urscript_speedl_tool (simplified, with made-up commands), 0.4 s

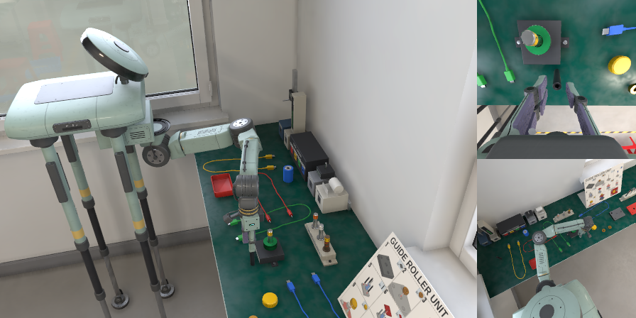R -20 1067 1061, 0 100 0, 19 0 -98, 34. Base. Camera 1175, -3 56 83, 100 6 0

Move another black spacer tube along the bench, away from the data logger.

speedl(in_tool([0.027, -0.111, -0.139, 0.00, 0.00, 0.00]), a=5)
rq_move(183)
set_base([0.000, 0.000, 0.000])
